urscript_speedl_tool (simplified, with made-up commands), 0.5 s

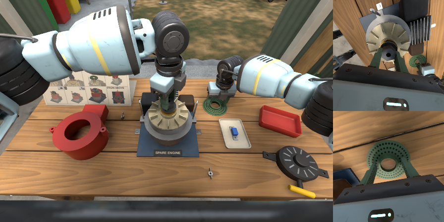R 239 528 457, 1 100 0, 100 -1 -1, 68. L 6 346 311, 0 100 0, 51 0 86, 34. Base. Head 0 52. Camera 543, 0 79 62, 100 0 0

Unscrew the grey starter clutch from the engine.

right: speedl(in_tool([0.000, 0.000, 0.000, 0.00, 0.00, 0.00]), a=5)
right: rq_move(97)
left: speedl(in_tool([0.000, 0.000, 0.000, 0.00, 0.00, 0.15]), a=5)
left: rq_move(145)
set_base([0.000, 0.000, 0.000])
set_head([0.00, 0.00])
